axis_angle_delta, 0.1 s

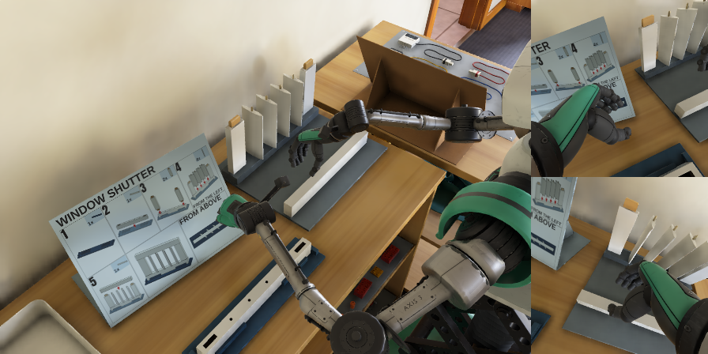R 567 64 125, -3 30 -95, 100 -4 -5, 44, tips 15 17 124, 21 76 125, 4 76 125, -13 77 122, -27 78 109. L 565 300 129, 3 -36 -93, -100 4 -5, 45, tips 15 -17 125, 21 -76 126, 4 -77 126, -12 -77 121, -28 -79 109. Base. Camera -17 924 1174, 44 -53 -72, -77 -64 0

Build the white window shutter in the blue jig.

right position: 2.3 -3.2 2.3; rotation: 0.22 -0.97 0.00 1.1; gripper: 4.4; thumb: 0.0 0.0 0.0; index: 0.0 0.0 0.0; middle: 0.0 0.0 0.0; little: 0.0 0.0 0.0
left position: 1.5 -2.4 2.3; rotation: 0.45 -0.54 0.71 1.4; gripper: 4.5; thumb: 0.0 0.0 0.0; middle: 0.0 -0.1 0.0; ring: 0.0 0.1 0.0; little: 0.1 0.0 0.0
base: 0.0 0.0 0.0
